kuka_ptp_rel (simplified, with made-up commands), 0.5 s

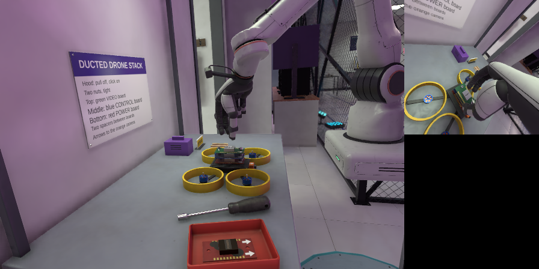R joints -30 8 119 -65 73 95, 526 111 1020, 1 -3 -100, 50 -86 3, 47, tips 21 32 177, 34 101 178, 9 100 178, -14 57 94, -31 56 84. Torso joints 562. Base. Camera 383 887 1215, 28 -93 -25, -96 -27 -8

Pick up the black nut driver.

PTP_REL {A1 -1.39, A2 -9.24, A3 8.26, A4 0.51, A5 -20.47, A6 -13.39}
GRIP(46.3)
